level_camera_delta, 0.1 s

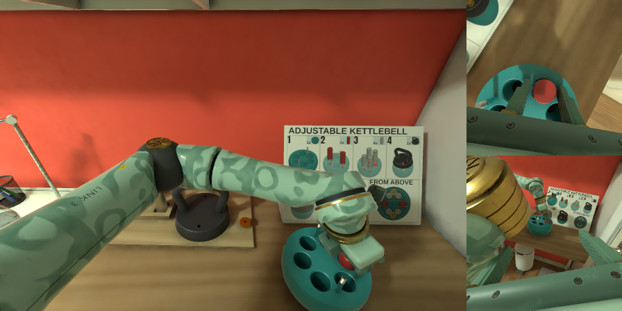R 322 218 -219, -23 19 96, 89 -35 28, 110. L 245 394 244, 42 90 12, 28 0 -96, 44. Base. Head 22 31. Camera 500, 0 52 86, 100 0 0

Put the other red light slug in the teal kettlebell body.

R500500500 L500489500500500500506
